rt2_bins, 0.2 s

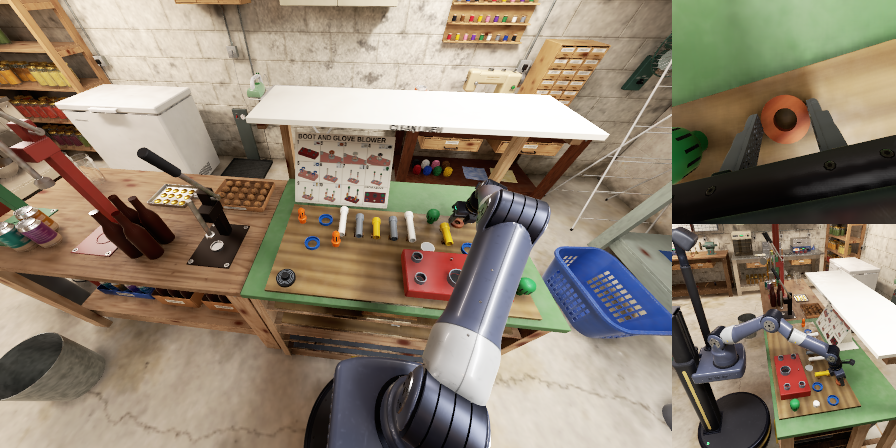R 714 -265 32, 34 0 -94, 0 -100 0, 48. Base. Camera 21 161 703, 68 8 -73, 11 -99 0

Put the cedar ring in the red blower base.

0 125 129 153 128 130 132 167 128 128 128
